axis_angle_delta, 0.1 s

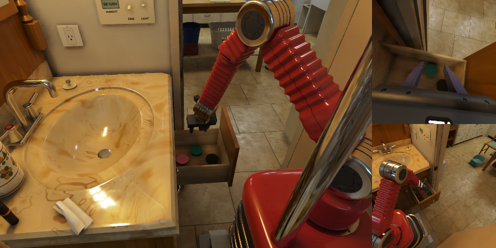R 555 297 679, 51 2 -86, 8 -100 2, 60. Camera -305 417 1440, 77 -5 -64, -7 -100 -1

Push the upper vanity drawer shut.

position: -0.9 -1.9 5.0; rotation: -0.05 0.25 0.97 5.8; gripper: 2.5
